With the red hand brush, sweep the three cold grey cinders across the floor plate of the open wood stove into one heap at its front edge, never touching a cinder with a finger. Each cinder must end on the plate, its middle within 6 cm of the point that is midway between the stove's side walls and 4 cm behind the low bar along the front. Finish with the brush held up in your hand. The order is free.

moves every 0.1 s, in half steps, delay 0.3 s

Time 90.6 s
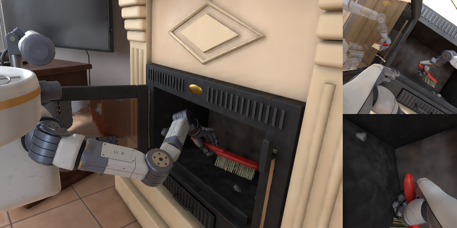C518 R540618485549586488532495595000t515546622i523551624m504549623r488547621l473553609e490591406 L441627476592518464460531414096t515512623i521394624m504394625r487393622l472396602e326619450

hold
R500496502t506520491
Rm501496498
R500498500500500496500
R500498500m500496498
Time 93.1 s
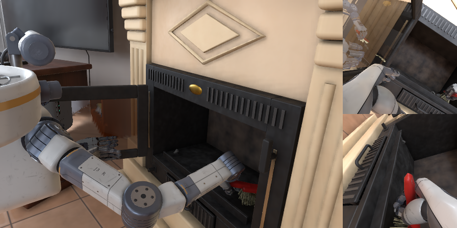C518 R550627433543588520470493595000t515545623i520551625m504548623r488546621l472552609e485590364 L441627476592518464460531414096t515512623i521394624m504394625r487393622l472396602e326619450

R475500516500462498500
R477500516500462500500
R479498514498462500500
R479498512498464498500l500499500
R479500512498464498500
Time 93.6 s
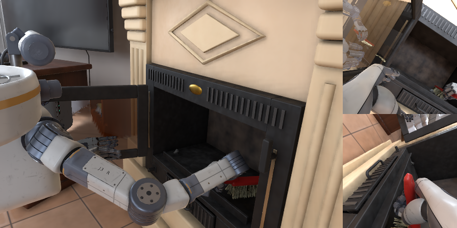C518 R542627438534588534439494579000t515545623i520551625m504548623r488546621l472552609e488591372 L441627476592518464460531414096t515512623i521394624m504394625r487393622l472396602e326619450

R483500510498462498500l501498499
R482500506498462496500
R484500504498464496500
R486498503496464496500i499480490
R486498503496466496500
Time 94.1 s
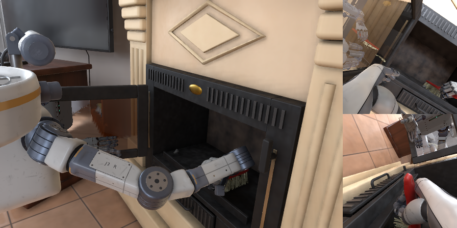C518 R536627441522588542415496552000t515545623i520551625m504548623r488546620l472552608e491590382 L441627476592518464460531414096t515512623i521394624m504394625r487393622l472396602e326619450

R490496503498472496500
R494490503500480498500
R502478500
R506466497
R508460495
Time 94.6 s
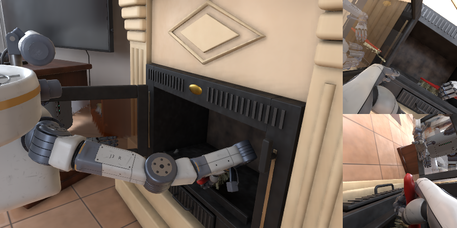C518 R533627442512589544404500527000t515545623i521551625m504548623r488546620l472552608e493585392 L441627476592518464460531414096t515512623i521394624m504394625r487393622l472396602e326619450

R508462495
R506476497
Rl502498499
hold
hold
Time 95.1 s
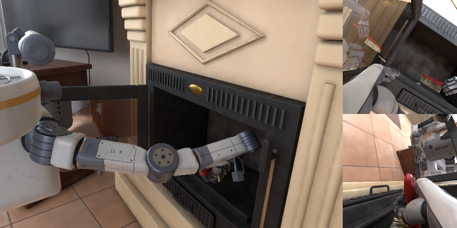C518 R534618441511589544404499526000t515545623i521551625m504548623r488546621l472552608e494580394 L441627476592518464460531414096t515512623i521394624m504394625r487393622l472396602e326619450

R492498517504504502500
R481498534509510507500
R471498553511516513500l501499500e497526486
R461498572513522515500
R452500583516524517500
R450500587518526518500l501498499
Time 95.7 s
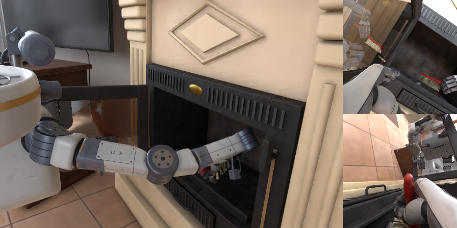C518 R532618445511588546405496529000t515545623i521551625m504548623r488546621l473552608e493583393 L441627476592518464460531414096t515512623i521394624m504394625r487393622l472396602e326619450

R446498590520524518500
R444498588520522518500
R442500586520520516500e482542502
R440500586519520514500e482538506
R440500586519518512500e481538514
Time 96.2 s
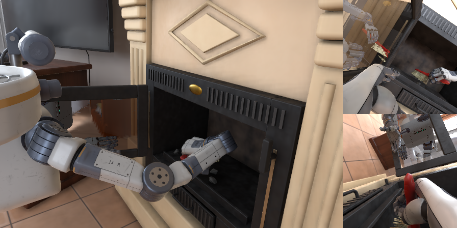C518 R518618470507582556417474549000t515545623i521551625m504548623r488546621l473552608e489596391 L441627476592518464460531414096t515512623i521394624m504394625r487393622l472396602e326619450

R438502584519516512500e478540520
R436502585519514512500e476538526
R438502584519514510500
R438504582519514510500
R441508578519514508500
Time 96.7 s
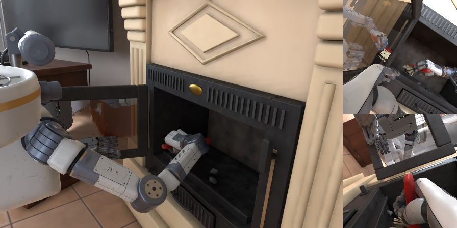C518 R502618494507573568431455556000t515545623i521551625m504547623r488546620l473551608e484606396 L441627476592518464460531414096t515512623i521394624m504394625r487393622l472396602e326619450

R457524556515512505500
R475538533508506503500
R489542515504502500500
R498532502i498480490
R509516489495500494500
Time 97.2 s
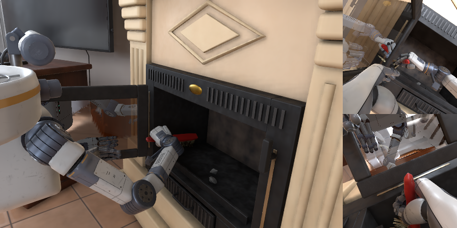C518 R488622513509564576442441556000t515544623i521551625m504547623r488546620l473551608e476615404 L441627476592518464460531414096t515512623i521394624m504394625r487393622l472396602e326619450

R520504476489500489500
R530496461480498484500
R539496450474498482500
R543496448474500482500e539458466
R543498448478502482500e531462465
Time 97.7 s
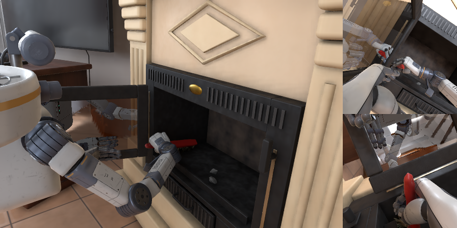C518 R490628511512567573439447559000t515544623i521551625m504547623r488546620l473551608e477614401 L441627476592518464460531414096t515512623i521394624m504394625r487393622l472396602e326619450

R543498446483508488500e520474458
R541498444489516493500e511484449
R538500440498526496500
R537498444504532500500
R532500457506536501500
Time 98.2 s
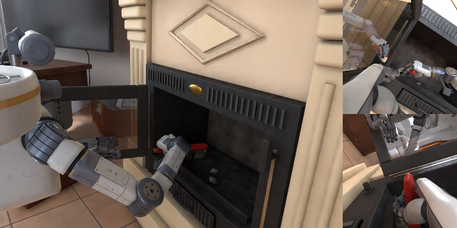C518 R501628497522578558436467569000t515544623i521551625m504547623r488546620l473551608e484606393 L441627476592518464460531414096t515512623i521394624m504394625r487393622l472396602e326619450

R522500474506536501500
R512500495504536500500
R503498512500536498500
R500496522500538498500
R504498522500540498500
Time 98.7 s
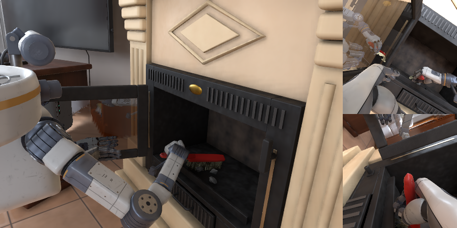C518 R510628484538578550459465584000t515544623i521551625m504547623r488546620l473551608e483605378 L441627476592518464460531414096t515512623i521394624m504394625r487393622l472396602e326619450

R506498522500540498500
R508498521500538498500
R508498521500538498500
R510498521500540498500i498479489
R510500521500538498500
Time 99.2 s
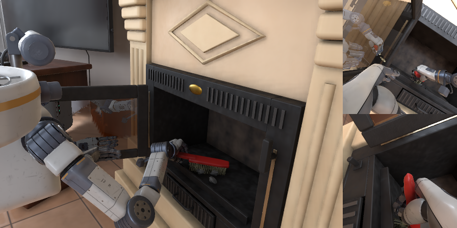C518 R512628489554578532494465594000t515544623i521551625m504547623r488546620l473551608e476617388 L441627476592518464460531414096t515512623i521394624m504394625r487393622l472396602e326619450

R508498519500534498500
R508492515498524498500l502498499
R505486512498514496500
R505474508500506496500
R505460506498504498500
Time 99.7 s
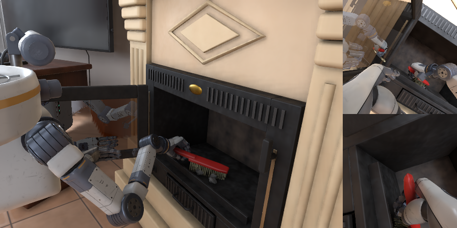C518 R515628494561578513525465590000t515544623i521551625m504547623r488546620l473551608e468622404 L441627476592518464460531414096t515512623i521394624m504394625r487393622l472396602e326619450

R514444499496508500500l501499499
R523432488494516501500
R532428477492524503500
R535432470492528503500e529454531
R532444473494524503500e534452517
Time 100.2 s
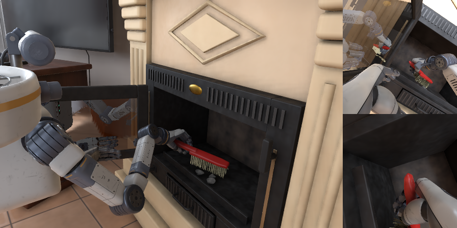C518 R518617494562578506533466588000t515544623i521551625m504547623r488546620l473551608e471618411 L441627476592518464460531414096t515512623i521394624m504394625r487393622l472396602e326619450

R522462480494518503500e525464512
R511480489l500499500
R504492498
hold
R500498500
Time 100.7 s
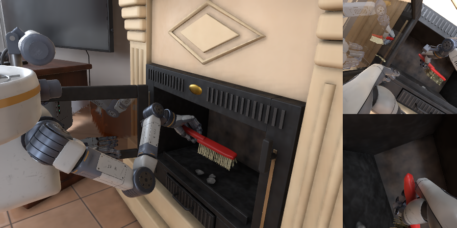C518 R525603487559580490552472581000t515544623i521551625m504547623r488546620l473552608e477608416 L441627476592518464460531414096t515512623i521394624m504394625r487393622l472396602e326619450

Rl501498499
hold
hold
hold
Rl501499500
hold
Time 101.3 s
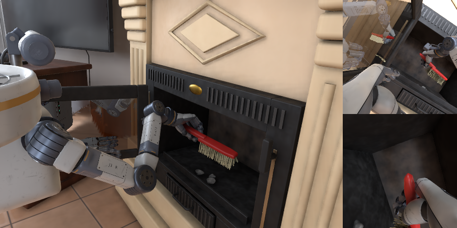C518 R525603487559580490552472581000t515544623i521551625m504547623r488546620l473551608e477608416 L441627476592518464460531414096t515512623i521394624m504394625r487393622l472396602e326619450

hold
Rt506519491i498480489l501498499
Rt506518491
Ri499481490
Rt506518490i499482490
Rt506517490i500483490
Ri501483491
Rt502521487i502489495m500498499l500502501
Rt502521487i503490495
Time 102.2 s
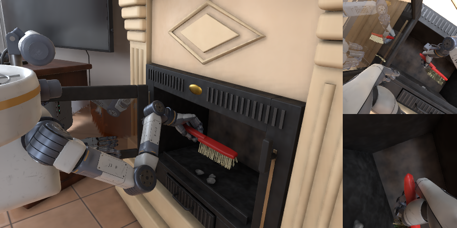C518 R525603487559580490552472581000t515544622i520550624m504547622r488546620l473551608e477608416 L441627476592518464460531414096t515512623i521394624m504394625r487393622l472396602e326619450

Rt502519488
Rt501514491i497493497r501498499
Ri497495498r501497499
Rt501512493
Ri497493497
hold
Rt501512493r501497498
Rr501496498
Rt501511493i497494497r500497498
hold
hold
Rr501497499
Ri497494497
Rr501497498
Ri497494497m501497499r501496498
Ri497494497
Rt501511494i497493497r500497498
hold
Ri497493496
Ri497492496r501496498
hold
hold
hold
Rr501496497
hold
Ri495489494
hold
Ri498492496
Rt504512494i504493498r501497498
Rt503512494i502490496
Ri496488493
Rt501510495
Ri497489494
Rt504511494i505492497r500498498
Rt501515491r499502501
Ri505491497
Rr500500501
Rt499511494r501497498
Rr501495498
Ri497494497
Rr501496498
Rt500511494i497494497r501495497
Ri498494497
Ri498493497
Rr502495497
Ri498492496
Ri497492496
Rr500496497
Rt501511494
Ri496489495r501495497
Ri496489494r502493496
Ri499492496
Rt504511494i504494499r501495497
Rt501513493i503492498r499504503
Rt498511494r500504503
Ri497493496r500502501
Rr501497498
Rt499510494r501496497
hold
Rt499510495i498494496
Ri498494495
Rr501496498
hold
Ri500496498r501495497
Rt499508496r501494496
Rr502494496
Ri499494497r503493495
hold
Rr501495497
Rr500497497
Rt498510494i500499500r498504501
Rr499503501
Rt498509495i500498500r500501501
Ri499496499r500498499
Rr499500500
Ri499495498
hold
Rr501499500
hold
hold
Ri499495497
Ri499494497
hold
Ri500496498
Ri500495498
hold
hold
hold
hold
hold
Ri499494498
hold
Ri499493497
Rt499509495
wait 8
Rr499500500
hold
hold
Rr501499500
hold
hold
hold
Ri499493497
Ri496489495
hold
Ri498488494
Rt502509495i503486494r500499499
Rt506511495i504489495m502491494l499499500
Rl498499500
Rt507512494l498499500
Rl498499500
Rl497499500
hold
Rl497498500
hold
Rl498498500
Rl498498500
hold
Rl498497499
hold
Rl497497499
Rl497498500
hold
hold
Rl497497499
hold
Rl496497499
done
